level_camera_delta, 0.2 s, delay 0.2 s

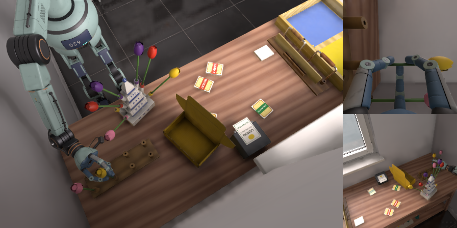R -271 872 85, 81 0 -59, -30 -86 -40, 19, tips 0 -23 146, 20 10 147, -7 4 144. Base. Camera 1007, -3 93 36, 100 3 0

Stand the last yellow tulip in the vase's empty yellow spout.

R500465500500500500485t500500500i499501500m506497497
